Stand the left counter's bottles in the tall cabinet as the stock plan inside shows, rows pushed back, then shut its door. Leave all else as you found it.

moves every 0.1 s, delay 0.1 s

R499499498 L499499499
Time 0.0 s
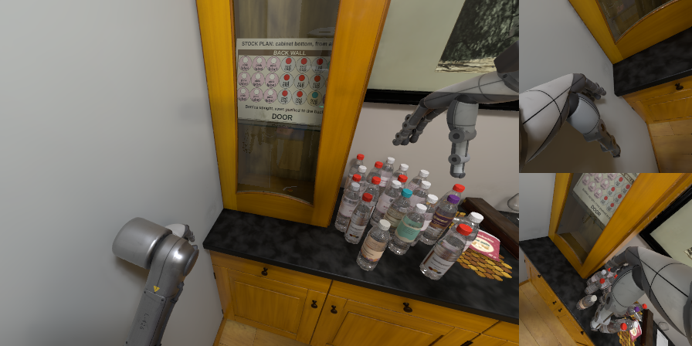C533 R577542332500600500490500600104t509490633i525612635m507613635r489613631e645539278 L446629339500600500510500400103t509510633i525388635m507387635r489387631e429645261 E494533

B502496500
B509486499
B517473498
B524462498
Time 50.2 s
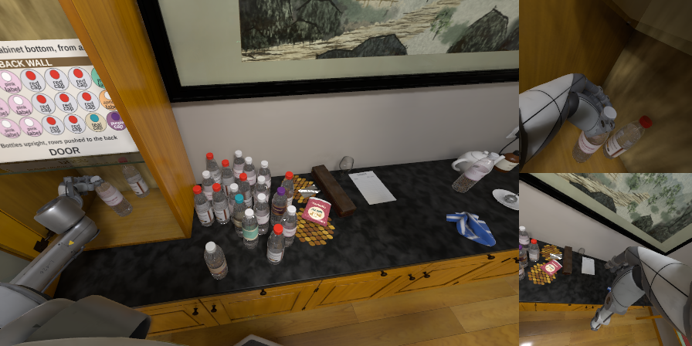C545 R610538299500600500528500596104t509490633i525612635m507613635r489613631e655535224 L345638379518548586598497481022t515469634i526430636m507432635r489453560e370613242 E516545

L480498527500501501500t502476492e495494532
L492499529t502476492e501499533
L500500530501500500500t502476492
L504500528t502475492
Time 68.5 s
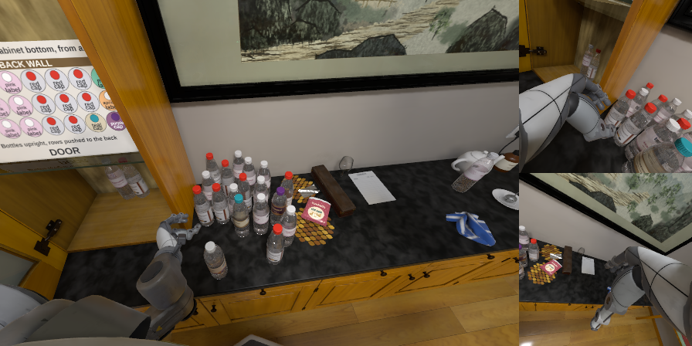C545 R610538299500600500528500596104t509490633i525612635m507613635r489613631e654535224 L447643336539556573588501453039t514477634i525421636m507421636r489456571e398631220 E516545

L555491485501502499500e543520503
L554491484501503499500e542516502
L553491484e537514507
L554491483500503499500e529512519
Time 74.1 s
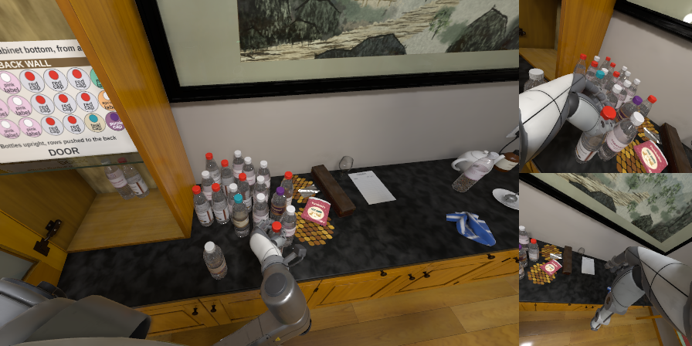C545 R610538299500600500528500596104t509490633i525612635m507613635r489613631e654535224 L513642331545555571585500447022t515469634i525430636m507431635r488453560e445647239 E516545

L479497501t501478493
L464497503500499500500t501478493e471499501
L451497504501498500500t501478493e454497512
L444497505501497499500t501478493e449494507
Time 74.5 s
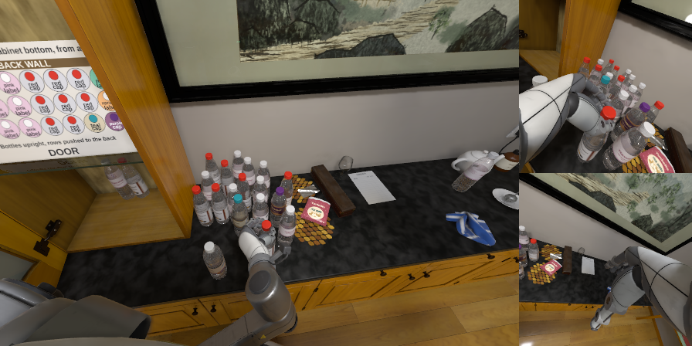C545 R610538299500600500528500596104t509490633i525612635m507613635r489613631e653535224 L502641332544555571585500448022t515469634i525430636m507431635r488453560e437647239 E516545

L442497506t501478493e456491492
L443498506500498500500t501478493e459489486
L443499504500497500500t501478493e457486488
L443500504500497500500t501478493e455482489
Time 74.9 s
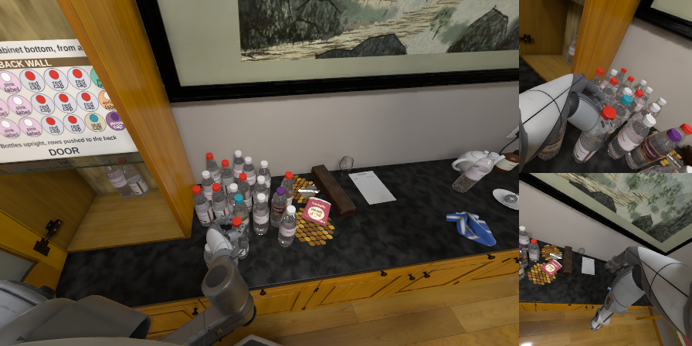C545 R610538299500600500527500596104t509490633i525612635m507613635r489613631e654535224 L479641335543554572586499450022t515469634i525430636m507431635r488453560e417643237 E516545

L443500504501497500500t501478493e455478488
L442500503501497500500t501478493e456475487
L442501501500496500500t501478493e458472485
L442500500500496500500t501478493e460470485
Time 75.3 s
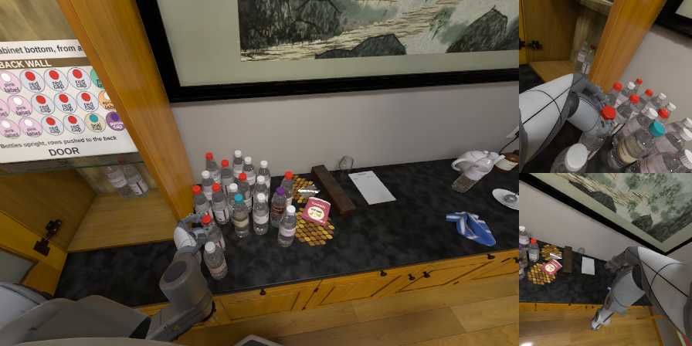C545 R610538299500600500528500596104t509490633i525612635m507613635r489613631e654535224 L454642337540554574588499453022t515469634i525430636m507431635r488453560e397634231 E516545

L443498501501496500500t501478493
L444497503501495500500t501478493e477475479
L445496506500495500500t501478493e491484476
L450495509500495500500t501478493
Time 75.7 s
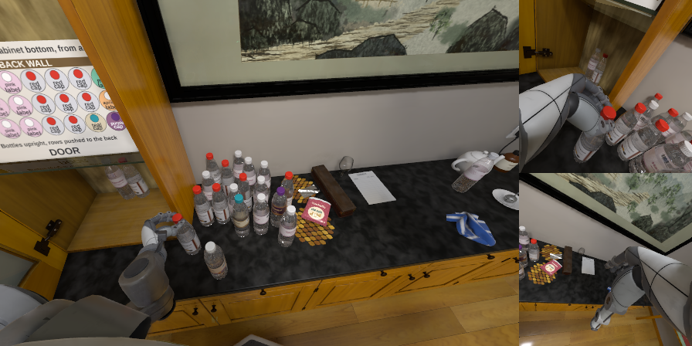C545 R610538299500600500528500596104t509490633i525612635m507613635r489613631e654535224 L430642339537553576591498458022t515469634i525430636m507431635r488453560e382621224 E516545

L459495513500495500500t500478493
L467495521501495501500t500478493e498501509
L470495529501496501500t500478493e503508517
L472495537500497500500t500477493m499509497
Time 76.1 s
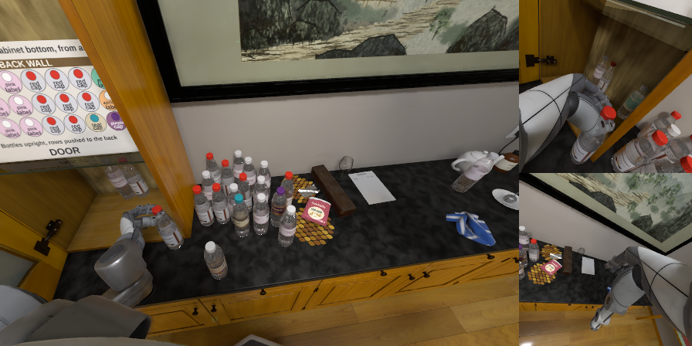C545 R610538299500600500528500596104t509490633i525612635m507613635r489613631e655535224 L413640347532553578593498463022t515469634i525430636m507431635r488453560e379617222 E516545

L472496544t500477493
L473496548t500477493i499512496e488498543
L474496549501500500500t500477493e487494544
L474496550501501500500t500477492
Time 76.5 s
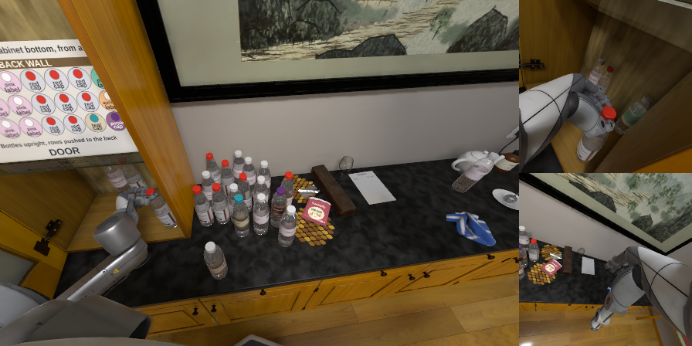C545 R610538299500600500528500596104t509490633i525612635m507613635r489613631e654535224 L401639366532553578593498464022t515469634i526430636m506431635r488453560e375618235 E516545

L475496550500501500500t500477492
L478496549t500477492e495493545
L482496549500500500500t500477492e498494545
L488498545t500477492e504498542
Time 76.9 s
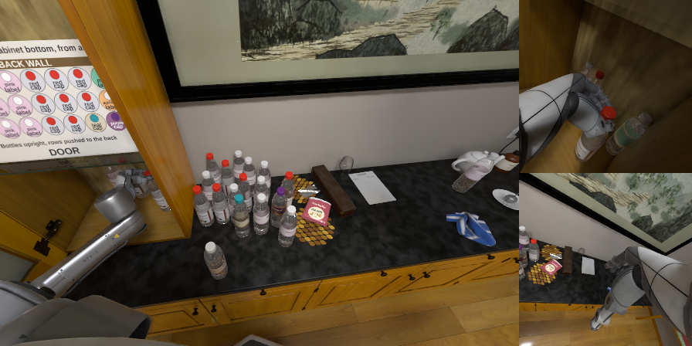C545 R610538299500600500528500596104t509490633i525612635m507613635r489613631e655535223 L391638388533553578593497462022t515469634i526430635m506431635r488453560e372615253 E516545

L494500538t500477492e508501537
L498501531t500477492e509502531
L500500524t500477492e509503525
L500500518501500500500t500478492e509502520
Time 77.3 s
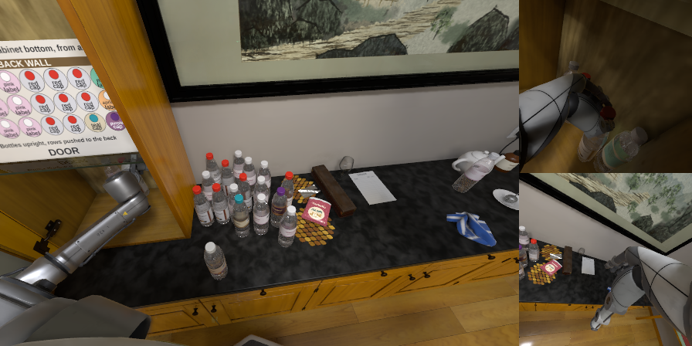C545 R610538299500600500528500596104t509490633i525612635m507613635r489613631e655535223 L389639404534553578593497462022t515469634i526430635m506431635r488453560e374614268 E516545

L500501514t500478493e508502516
L500500511t500478493e506501514
L500499509t500477493
L500500506t500477493
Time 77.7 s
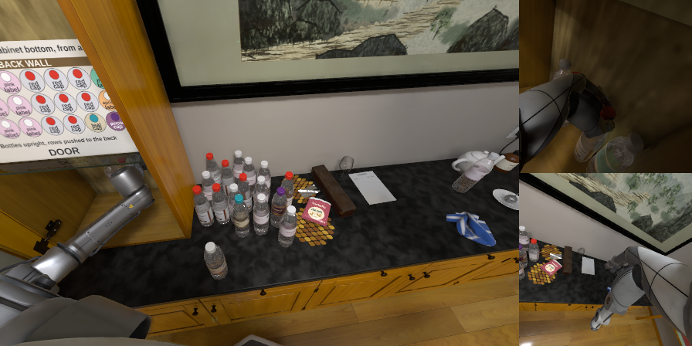C545 R610538299500600500528500596104t509490633i525612635m507613635r489613631e655535223 L388640411534552578592497462022t515469634i526430635m506431635r488453560e377615275 E516545

L501502502t500477493
L501502499499500500500t500488497i499506498m500505498
Lt500500499i500501500m500501500
Lt500501500i500499500m500499500
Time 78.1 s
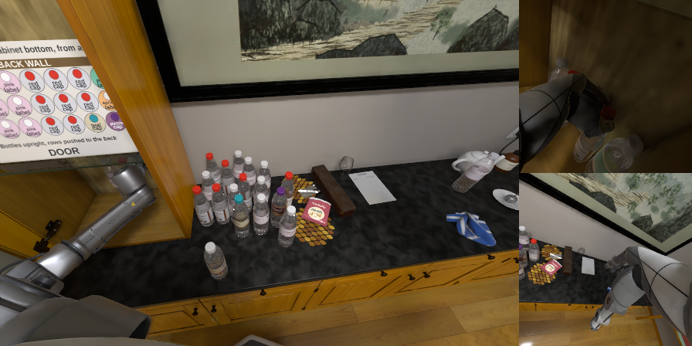C545 R610538299500600500528500596104t509490633i525612635m507613635r489613631e654535223 L388641412534553578592497462023t515470634i526430635m507431635r488453560e378615277 E516545

Li500499500
Lt500499500i500499500m500498500
Lt500500499i500499500
Lt499504500i500494500m500494500
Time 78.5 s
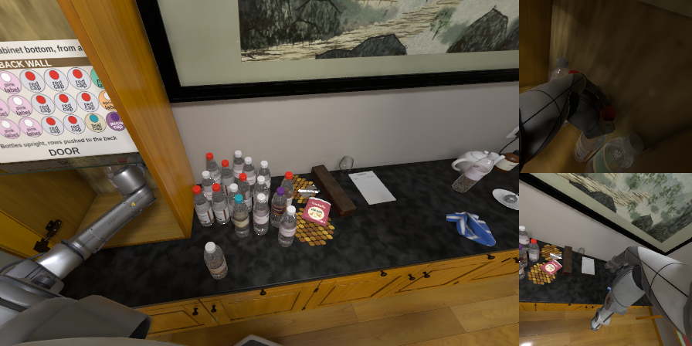C545 R610538299500600500528500596104t509490633i525612635m507613635r489613631e654535223 L388641412534553578592497462026t515472634i526429636m507429635r488453560e378615277 E516545

Lt499507500i500492500m500492500r500502505
Lr501503507
Lt500503500i500497500r500501507
Lr500501506
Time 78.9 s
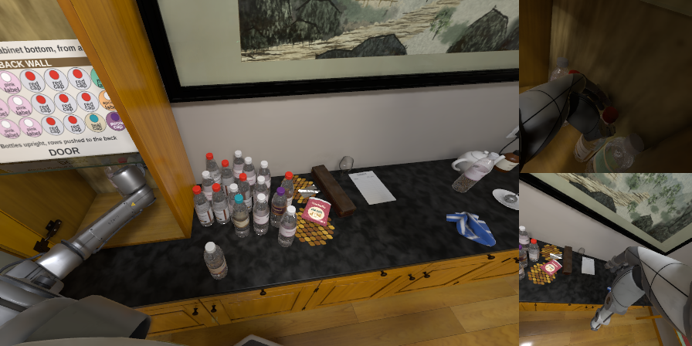C545 R610538299500600500528500596104t509490633i525612635m507613635r489613631e654535223 L388641412534553578592497462040t514478634i526421636m507422635r489455565e378615277 E516545

Lt500499500r500501505
hold
hold
hold
hold
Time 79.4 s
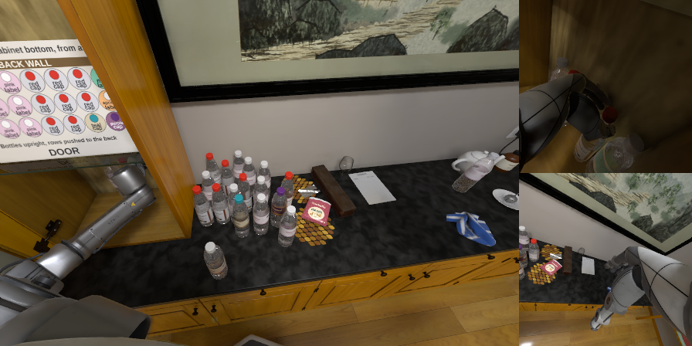C545 R610538299500600500528500596104t509490633i525612635m507613635r489613631e654535223 L388641412534553578592497462040t514477634i526421636m507421635r489456571e378615277 E516545

L501499499
hold
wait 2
L499496488
L498494476501499500500
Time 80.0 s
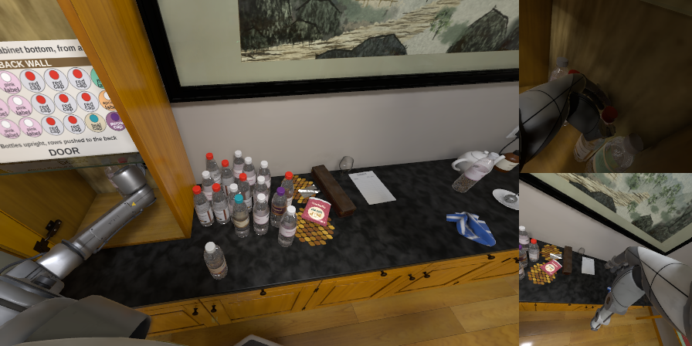C545 R610538299500600500528500596104t509490633i525612635m507613635r489613631e654535223 L389641412534553578592497462040t514477634i526421636m507421635r489456571e378615277 E516545

L501494463501498500500e492502470
L507496454501497500500e494504464
L514498450501497500500e499508461
L518499449501497500500e504511461
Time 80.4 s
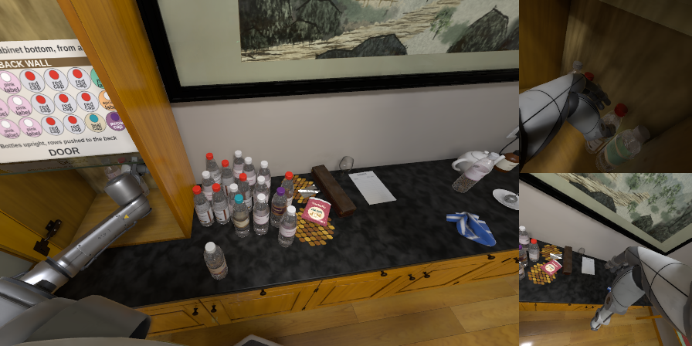C545 R610538299500600500528500596104t509490633i525612635m507613635r489613631e655535223 L389640398531553579594497465040t514477634i526421636m507421635r489456571e375616265 E516545

L521500450501497500500e507511461
L523501450501496500500e510511462
L523501450501496500500e513511462
L524501450501497500500e515511462
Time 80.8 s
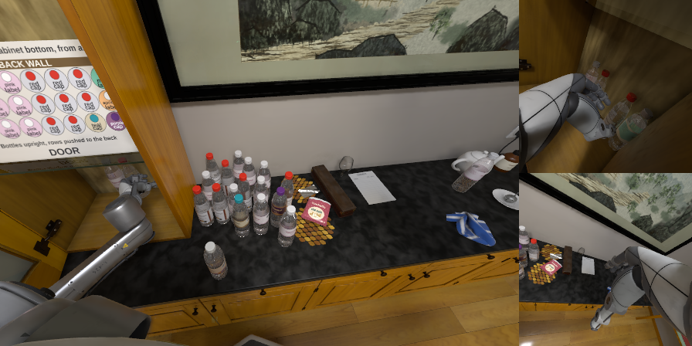C545 R610538299500600500528500596104t509490633i525612635m507613635r489613631e654535224 L398640377527552581595498470040t514477634i526421636m507421635r489456571e377621247 E516545

L526501451501497500500e518511463
L527501453501497500500e521511464
L529501455501496500500e524511467
L532501457500496500500e527511470
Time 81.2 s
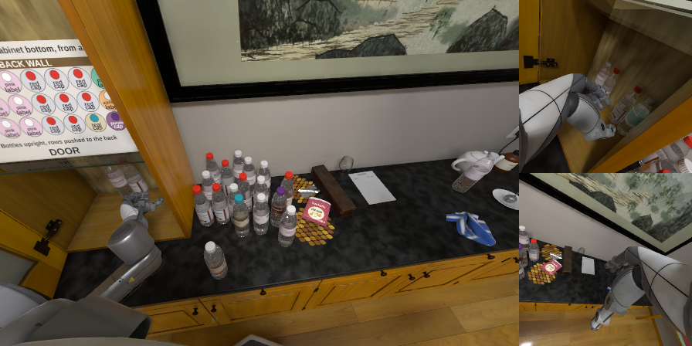C545 R610538299500600500528500596104t509490633i525612635m507613635r489613631e654535224 L408640356522551583597499475040t514477634i526421636m507421635r489456571e384625231 E516545

L536501460500496500500e531513472
L538501461501496500500e534512473
L540501462501496500500e536511474
L541500463501497499500e537510476
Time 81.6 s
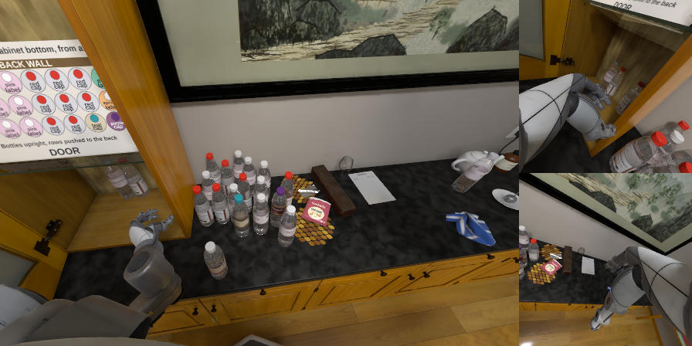C545 R610538299500600500528500596104t509490633i525612635m507613635r489613631e654535224 L422640339516551585598499482040t514477634i526421636m507421635r489456571e397630218 E516545

L541500464501497499500e538508476
L542499465501496500500e538505477
L542499464501496500500e535502480
L541499464501496500500e522502489
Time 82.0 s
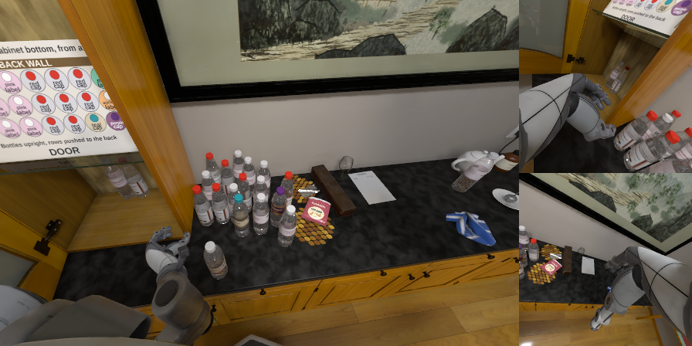C545 R610538299500600500528500596104t509490633i525612635m507613635r489613631e654535224 L440640323510550586599500488040t514477634i526421636m507421635r489456571e413633208 E516545

L540499465501497500500e520502491
L539499467501497499500e526500487
L533499472500497499500
L525498478500498500500
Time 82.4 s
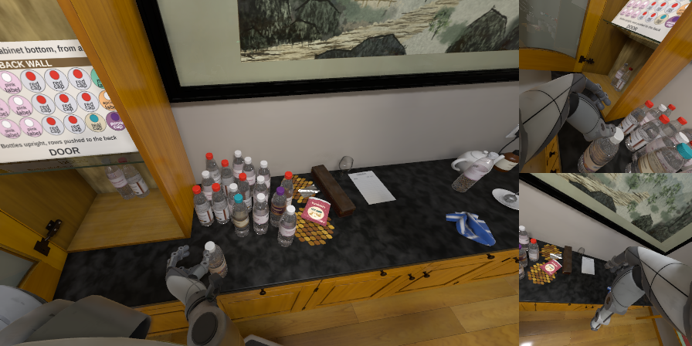C545 R610538299500600500528500596104t509490633i525612635m507613635r489613631e654535225 L457639308505549587600500495040t514477634i526421636m507421635r489456571e424634202 E516545

L514499488
hold
hold
L498500499
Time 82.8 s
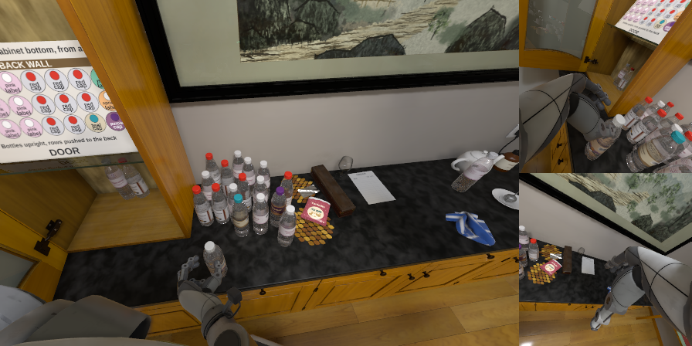C545 R610538300500600500528500596104t509490633i525612635m507613635r489613631e653535225 L464639303503549587600500497040t514477634i526421636m507421635r489456571e430633199 E516545

L499501500
L498507510
L497514520
L495518527
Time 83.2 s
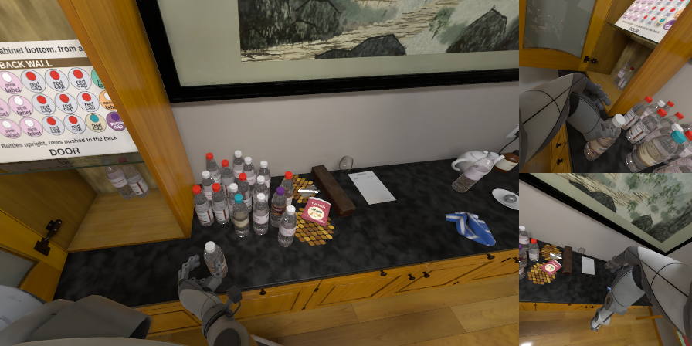C545 R610538299500600500528500596104t509490633i525612635m507613635r489613631e654535225 L464640305503549587600500496040t514477634i526421636m507421635r489456571e430634200 E516545

L495519528t500498500i499503500m500502500
L496514522t500496500e499509519
L497509513t501489498i499506499m500505499r500500498
L498504505t500498500i500502500m500501500r501500500
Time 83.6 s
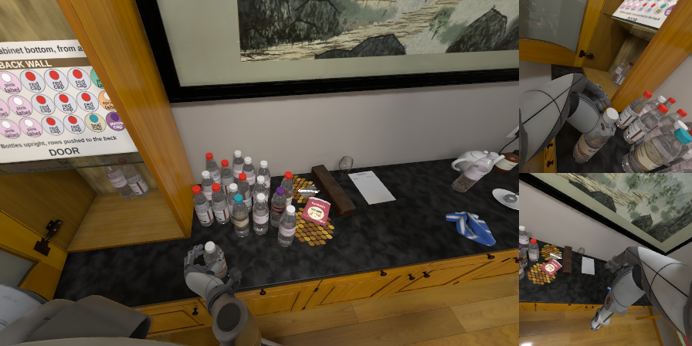C545 R610538299500600500528500596104t509490633i525612635m507613635r489613631e654535224 L462648316503548587600500496036t514476634i525423636m507423635r489456571e430638208 E516545

Lt500502500i500499500r500500501
Lt499505501
Lt500501500i500502500m500501500
L498500500t501495500i500506500m500505500
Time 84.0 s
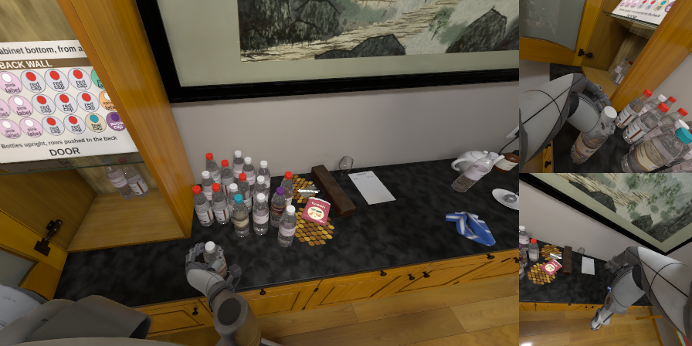C545 R610538299500600500528500596104t509490633i525612635m507613635r489613631e654535225 L462649317503549587600500496034t515474634i525424635m507424635r489457571e430639210 E516545

Lt501491500i500510500m500509500
Lt501494500i500505500m500505500
Lt500502500i500500499m500505500
Lt500495499i500504499m500501500r500500499
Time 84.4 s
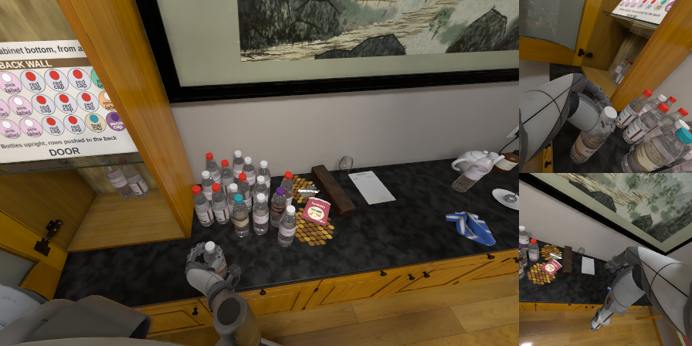C545 R610538299500600500528500596104t509490633i525612635m507613635r489613631e654535224 L462649317503549587600500496025t515471635i526429636m507430635r489456572e430639210 E516545

Lt501486497i499509498m500505498r500500497
Lt502477493i499513497m500508496
Lt502476492i498513496m499510495r500500497
L499497499t502476492i498514496m499510496r500500497
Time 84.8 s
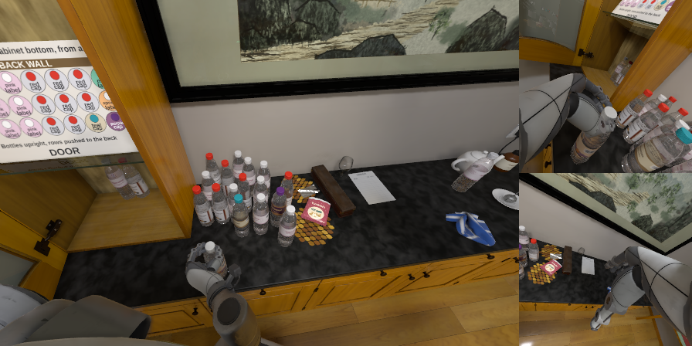C545 R610538299500600500528500596104t509490633i525612635m507613635r489613631e654535224 L462649317503549587600500496023t515470634i526430636m507432635r489456569e430639210 E516545

L499494499t502477493r500500497
L499491499t502477493r500500497
L499490499t502477492r500499497
L499492499t502476492r500499497
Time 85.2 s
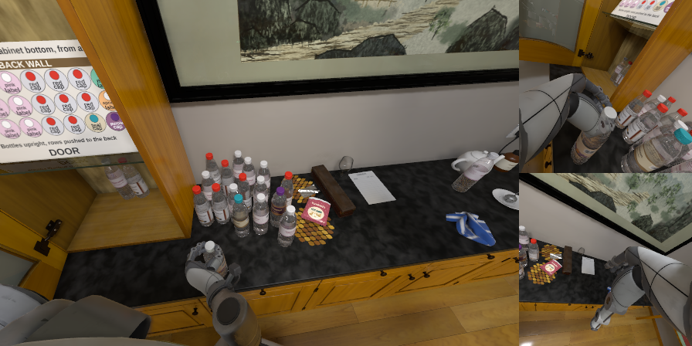C545 R610538299500600500528500596104t509490633i525612635m507613635r489613631e654535224 L462647317503549587600500496022t515470634i526430636m506432635r489456566e431639210 E516545

Lt502476492r500499497
L498497499t502477492r500499497
Lt502477492
Lt502477492r500499498
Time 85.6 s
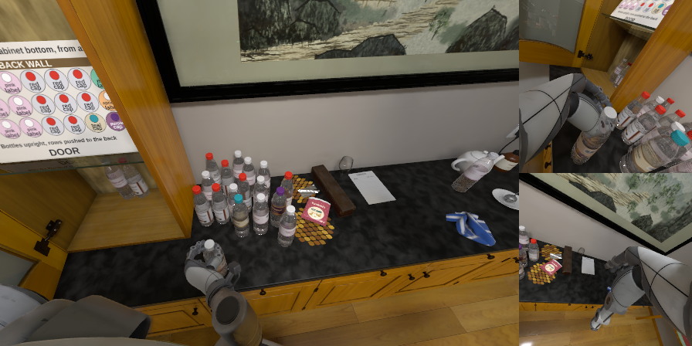C545 R610538299500600500528500596104t509490633i525612635m507613635r489613631e654535224 L462646317503549587600500496022t515470634i526430636m506432635r489455562e431639210 E516545

Lt502477492r500499499
L494499501501501500500t502477492
L483498506501503500500t502477493
L469497512500504499500t502477493i498515495e468496505
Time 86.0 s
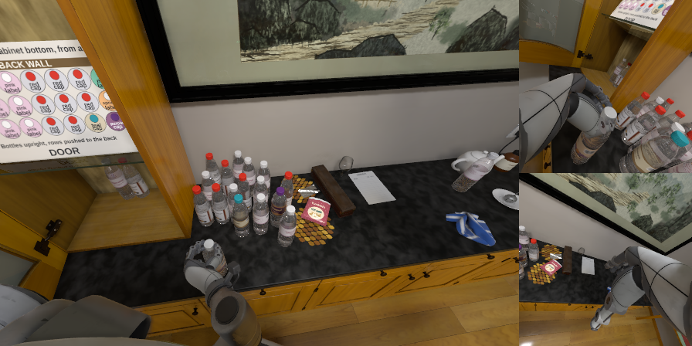C545 R610538299500600500528500596104t509490633i525612635m507613635r489613631e654535224 L461645318504549587600500496022t515470634i526430636m506432635r489454560e430639210 E516545

L456496517500506499500t502477493e455493507
L450495521501507500500t502476492e448488508
L448495522501508500500t502476493i498514496e446483508
L448495522500508500500t502476493e445478509
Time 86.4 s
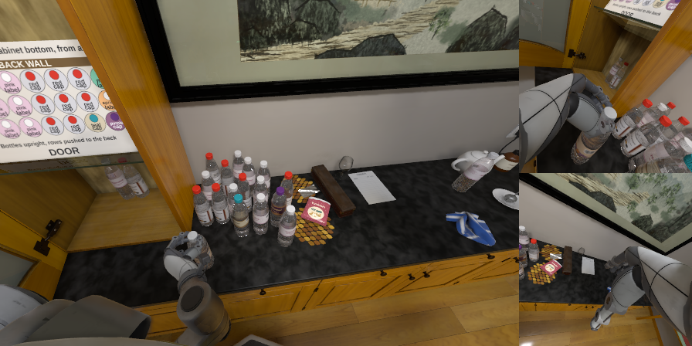C545 R610538299500600500528500596104t509490633i525612635m507613635r489613631e654535224 L445645325512548587599499487022t515470634i526430636m506432635r489454560e412635212 E516545

L449495523500507500500t502476493e454477505
L451495527501507500500t502476492e473483499
L453496530501508500500t502476492e483488499
L458497532501508501500t502476492e488494506
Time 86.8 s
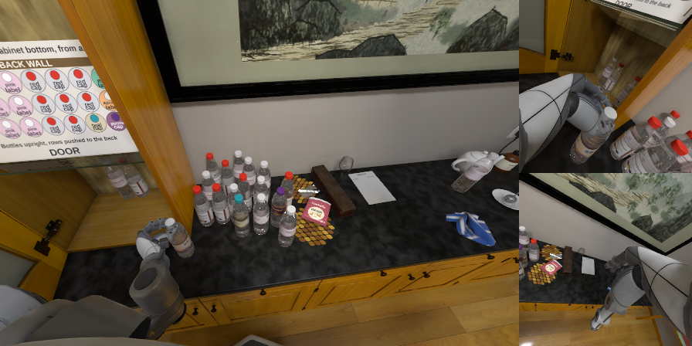C545 R610538299500600500528500596104t509490633i525612635m507613635r489613631e654535224 L425643336522548585597499475022t515470634i526430636m506432635r489454560e394627214 E516545

L466497535501508501500t502476492e483495518
L472498540500509500500t502476492e475492530
L475498546500510500500t502476492e469487540
L477498550501512500500t502476492e467483545
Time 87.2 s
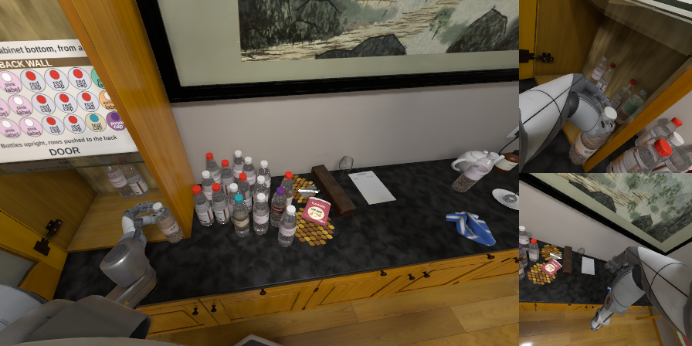C545 R610538299500600500528500596104t509490633i525612635m507613635r489613631e654535224 L411643352534548581592499462022t515470634i526430636m506432635r489454560e385623222 E516545

L478496552501514500500t502476492e466478547
L482494550500514500500t501476492
L489494545500510500500t501476492
L497497539500506500500t501476492
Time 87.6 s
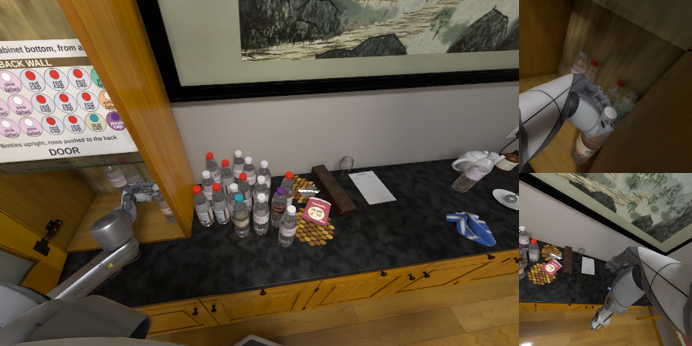C545 R610538299500600500528500596104t509490633i525612635m507613635r489613631e655535224 L403642374550547573583499444022t515470634i526430636m506432635r489454560e372615240 E516545

L503500533t501476492e501500536
L505501527501500500500t501476492e505503530
L505501522t501476492e506505525
L504501517t501476492e506504520
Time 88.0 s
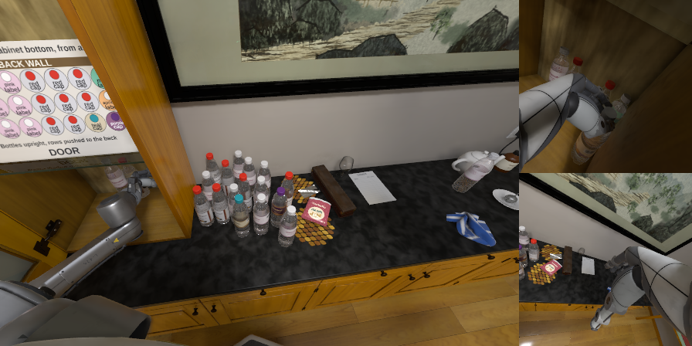C545 R610538299500600500528500596104t509490633i525612635m507613635r489613631e655535223 L404643389554546570579499439022t515470634i526430636m506432635r489454560e371614255 E516545

L503500513t501476492e505503516
L502500510t501476492e505502513
L502500509t501476492e504502512
L502500506t501476492e503502509
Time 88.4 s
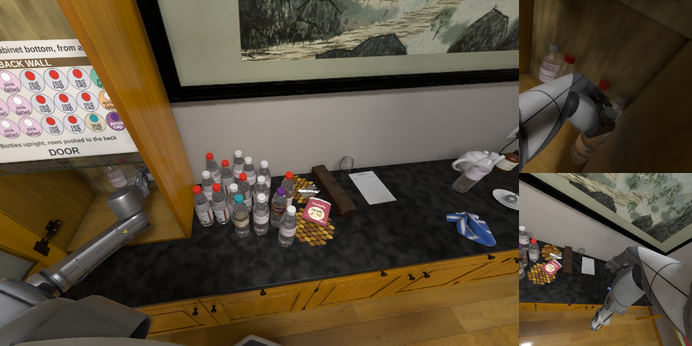C545 R610538299500600500528500596104t509490633i525612635m507613635r489613631e655535223 L405644396554546570580499440022t515470634i526430636m506432635r489454560e374616262 E516545

L501501502t501476492e502502505
L500502499499500500500t500487497i499508498m500505499e501501503
Lt500499500i500501500m500501500e501500502
Lt500501500i500499500m500499500
